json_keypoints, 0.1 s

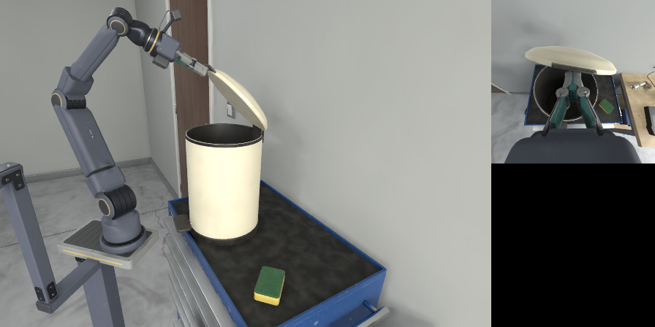R 310 176 535, 68 55 -48, 69 -70 18, 0. Camera 645 -592 589, -23 90 -38, 96 26 3
{"arm": {"points": [228.4, 110.1, 593.2, 303.0, 183.4, 533.5, 316.9, 169.5, 537.2]}}

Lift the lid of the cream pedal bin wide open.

{"arm": {"points": [260.8, 135.3, 617.9, 338.1, 210.7, 564.6, 352.1, 197.5, 570.1]}}
